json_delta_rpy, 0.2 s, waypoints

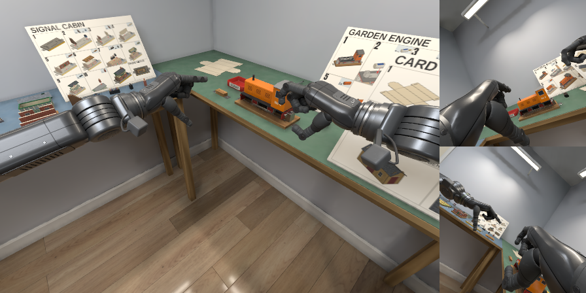R 570 -109 168, 49 54 -68, 46 50 73, 33, tips 16 14 109, 16 80 110, 6 44 74, -10 40 66, -21 39 60. L 638 102 165, 52 -60 -61, -54 32 -78, 72, tips 15 12 123, 15 -106 124, 6 -44 74, -10 -40 67, -21 -39 60. Base. Head 4 30. Camera 170 6 409, 76 6 -64, 7 -100 -1

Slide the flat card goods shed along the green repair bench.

{"right": {"position": {"x": -12.7, "y": 9.8, "z": -12.0}, "rotation": {"roll": -8.3, "pitch": 6.2, "yaw": -5.0}, "thumb": {"thumb_x": -0.1, "thumb_y": 0.4, "thumb_z": -0.1}, "index": {"index_x": 0.0, "index_y": 0.0, "index_z": 0.1}, "middle": {"middle_x": 0.0, "middle_y": 0.2, "middle_z": -0.4}, "ring": {"ring_x": 0.0, "ring_y": 0.0, "ring_z": 0.1}, "little": {"little_x": -0.6, "little_y": 0.0, "little_z": 0.1}}, "left": {"position": {"x": 12.6, "y": -17.5, "z": -11.7}, "rotation": {"roll": 10.3, "pitch": 6.9, "yaw": 4.6}, "thumb": {"thumb_x": -0.1, "thumb_y": -0.3, "thumb_z": 0.1}, "index": {"index_x": 0.0, "index_y": -0.1, "index_z": 0.2}, "middle": {"middle_x": 0.0, "middle_y": 0.0, "middle_z": -0.1}, "ring": {"ring_x": -0.1, "ring_y": -0.2, "ring_z": -0.1}, "little": {"little_x": 0.3, "little_y": 0.0, "little_z": 0.0}}, "head": {"pan": 0.0, "tilt": -0.1}}
